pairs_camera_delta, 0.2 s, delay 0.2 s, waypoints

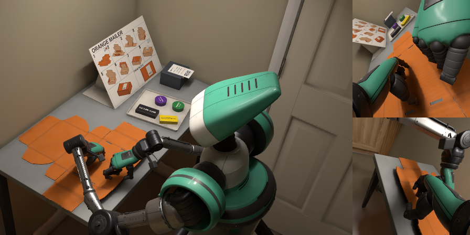R -225 238 1765, -26 77 59, -94 -6 -34, 26, tips 16 19 106, 16 76 108, 6 44 74, -10 40 66, -21 39 59. L -321 191 1827, -13 75 65, -47 53 -71, 66, tips 5 9 122, 12 -101 124, 6 -44 73, -10 -41 65, -21 -40 58. Base. Camera 2158, 12 -76 -64

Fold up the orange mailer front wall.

R: position x=-18 y=-24 z=-5 rotation rx=+0.3 ry=+0.0 rz=+0.0 grip=-3 thumb thumb_x=-6 thumb_y=+2 thumb_z=-3 index index_x=+0 index_y=+0 index_z=+0 middle middle_x=+0 middle_y=+0 middle_z=+1 ring ring_x=+0 ring_y=+0 ring_z=+0 little little_x=+0 little_y=+0 little_z=+1 | L: position x=+0 y=+15 z=+9 rotation rx=-0.7 ry=+0.8 rz=-1.1 grip=-15 thumb thumb_x=+11 thumb_y=-6 thumb_z=+2 index index_x=+3 index_y=+5 index_z=+1 middle middle_x=+0 middle_y=+0 middle_z=+0 ring ring_x=+0 ring_y=+0 ring_z=+0 little little_x=+0 little_y=+0 little_z=-1 | base forward=+0 left=+0 turn_left=+0.0
